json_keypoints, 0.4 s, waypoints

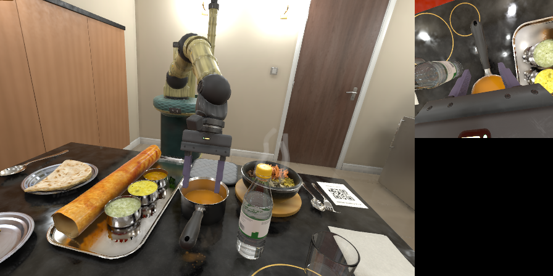R 749 272 140, 38 -1 -93, -2 -100 0, 62. Camera 1145 326 391, -94 -12 -32, -15 99 8
{"arm": {"points": [704.4, 273.0, 251.0, 750.0, 313.5, 139.7, 748.8, 231.0, 139.8]}}

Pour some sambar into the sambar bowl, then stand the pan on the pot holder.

{"arm": {"points": [711.6, 281.4, 228.8, 758.1, 322.0, 117.9, 756.7, 239.5, 117.8]}}
